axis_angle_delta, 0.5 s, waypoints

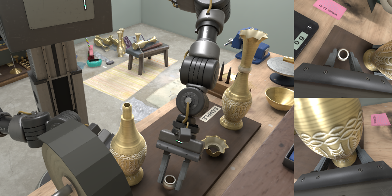R 561 -19 34, 73 51 -45, 58 -82 0, 76. L 658 46 46, 29 -52 -81, -87 -50 0, 37. Camera 984 -256 596, -68 47 -56, 56 83 2

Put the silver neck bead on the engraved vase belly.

right position: 0.0 0.1 0.0; rotation: 0.30 -0.91 0.28 0.2; gripper: 6.6
left position: -3.2 -2.7 19.5; rotation: -0.01 -0.02 1.00 12.6; gripper: 3.1
